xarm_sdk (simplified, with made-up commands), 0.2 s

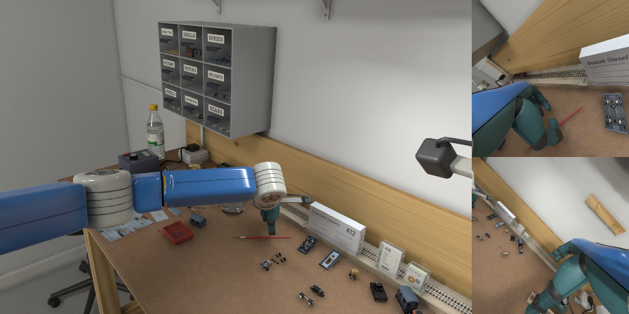R 558 -251 319, 0 0 -100, 100 0 0, 96, tips 15 -12 123, 21 106 124, 4 106 125. L 779 218 29, 7 -5 -100, -66 -75 -1, 10, tips 17 -29 106, 18 -64 108, 6 -44 74. Base. Camera 202 -239 557, 64 65 -41, 72 -69 2
right.set_servo_cartesian([558.1, -251.4, 319.2, -179.9, 0.0, 90.0])
right.set_gripper_position(850)
right.move_thumb(15.0, -12.0, 123.1)
right.move_index(21.2, 105.6, 124.3)
right.move_middle(4.0, 106.3, 125.3)
left.set_servo_cartesian([779.1, 217.7, 28.8, -179.7, -5.0, -41.2])
left.set_gripper_position(88)
left.move_thumb(17.4, -29.0, 106.2)
left.move_index(17.9, -64.4, 107.8)
left.move_middle(6.0, -43.5, 74.1)
base.move(0.0, 0.0, 0.0)

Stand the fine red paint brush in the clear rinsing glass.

right.set_servo_cartesian([558.1, -251.1, 319.3, -179.9, 0.0, 90.0])
left.set_servo_cartesian([777.9, 218.1, 30.2, -179.7, -5.0, -41.2])
left.set_gripper_position(91)
left.move_thumb(17.4, -28.8, 106.3)
left.move_index(17.2, -65.0, 107.2)
left.move_middle(6.0, -43.6, 74.2)
base.move(-0.1, 0.1, 0.0)
